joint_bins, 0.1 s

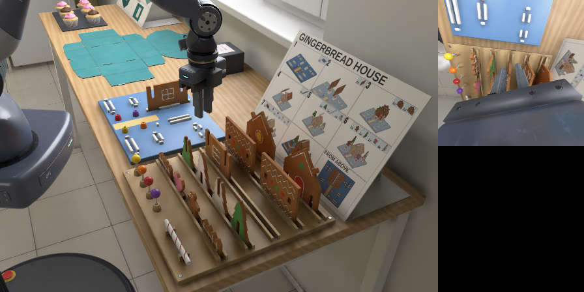R joints -23 40 89 0 51 59, 478 182 123, 0 0 -100, 58 81 0, 22. Torso joints 521. Base. Camera 578 -691 620, -6 82 -57, 100 8 1

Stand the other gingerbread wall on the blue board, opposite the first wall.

135 130 126 127 127 136 50 128 128 128 128
